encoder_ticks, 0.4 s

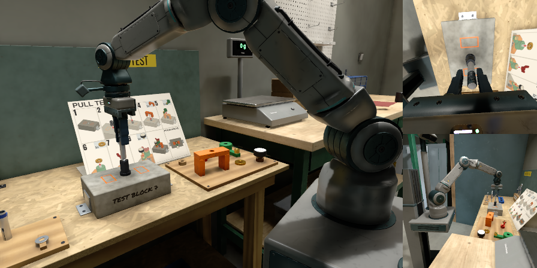R joints -42 39 -31 77 19 69 112, 605 229 167, 1 -1 -100, 98 -20 1, 28. Torso joints 462. Base. Camera -7 603 355, 62 -74 -25, -77 -64 -2
1569,2487,1693,2923,2269,2837,3317,28,462,0,0,2048

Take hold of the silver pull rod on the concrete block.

1653,2462,1835,2924,2177,2819,2770,28,462,0,0,2048
